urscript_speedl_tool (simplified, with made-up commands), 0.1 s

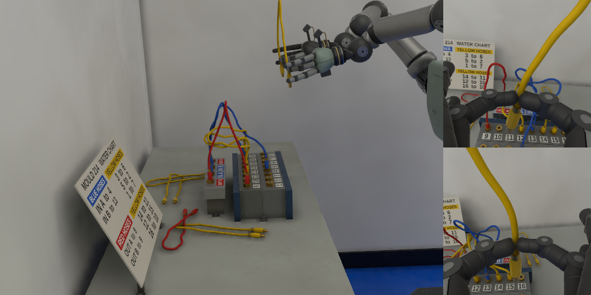R 192 272 1893, -98 19 1, 1 0 100, 0, tips 0 -11 130, 23 77 145, 0 7 132, -23 84 143. L 191 270 1670, -98 20 1, 1 0 100, 0, tips 0 11 129, 23 -78 145, 0 -6 131, -23 -78 145. Base. Camera 726, -2 30 95, 100 5 0

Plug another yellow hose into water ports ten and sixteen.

right: speedl(in_tool([0.000, 0.000, 0.000, 0.00, 0.00, 0.00]), a=5)
right: rq_move(255)
right: set_thumb([0.000, 0.000, 0.000])
right: set_index([0.000, 0.000, 0.000])
right: set_middle([0.000, 0.000, 0.000])
right: set_ring([0.000, 0.000, 0.000])
left: speedl(in_tool([0.000, 0.000, 0.000, 0.00, 0.00, 0.00]), a=5)
left: rq_move(255)
left: set_thumb([0.000, 0.000, 0.000])
left: set_index([0.000, 0.000, 0.000])
left: set_middle([0.000, 0.000, 0.000])
left: set_ring([0.000, 0.000, 0.000])
set_base([0.000, 0.000, 0.00])
